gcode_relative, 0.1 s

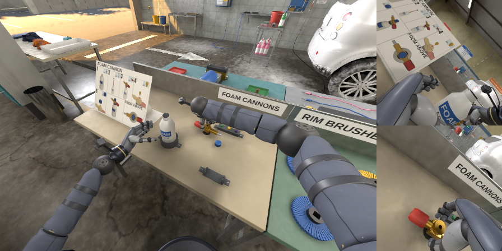R 656 -44 852, 0 0 -100, 86 -51 0, 44, tips 15 17 125, 24 76 126, 6 76 126, -10 40 66, -22 39 60. L 546 206 907, 40 -92 0, -92 -40 0, 91, tips 15 6 124, 21 -100 125, 4 -100 125, -12 -101 122, -28 -101 104. Base. Head 5 45. Camera 132 7 1363, 71 6 -70, 8 -100 0

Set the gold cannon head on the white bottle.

T1 G91 G1 X0.0 Y0.1 Z-6.7 A0.0 B0.0 C0.0 S38.1
T1 M100 (thumb) 0.0 5.0 0.0
T1 M100 (index) 0.0 -5.0 0.8
T1 M100 (middle) 0.0 -4.9 0.0
T2 G91 G1 X0.0 Y0.0 Z0.0 A0.0 B0.0 C0.0 S91.8
